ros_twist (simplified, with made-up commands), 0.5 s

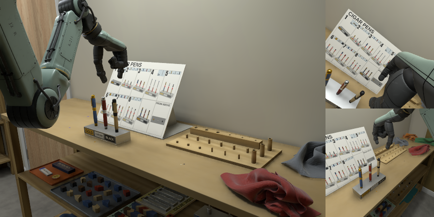R 439 358 252, 5 2 -100, 93 37 6, 31, tips 19 22 149, 20 90 150, 8 53 90, -13 49 80. Camera 134 -702 414, 41 88 -26, 90 -43 -4

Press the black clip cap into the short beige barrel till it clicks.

finished: true
